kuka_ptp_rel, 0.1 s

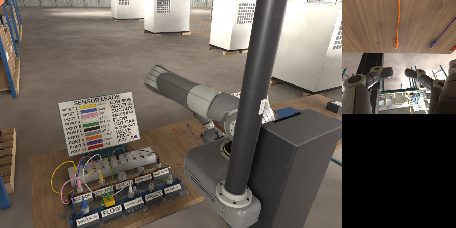R joints -21 82 -54 104 29 69 15, 368 -233 119, -56 -13 -82, 5 -99 13, 26, tips 0 -26 158, 30 124 157, 0 23 160, -30 122 159. Torso joints 983. Base. Camera -367 541 898, 76 -47 -45, -51 -86 3

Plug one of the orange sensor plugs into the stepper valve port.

PTP_REL {A1 0.96, A2 1.38, A3 0.52, A4 -1.75, A5 -0.57, A6 0.96, A7 0.75}
GRIP(25.2)
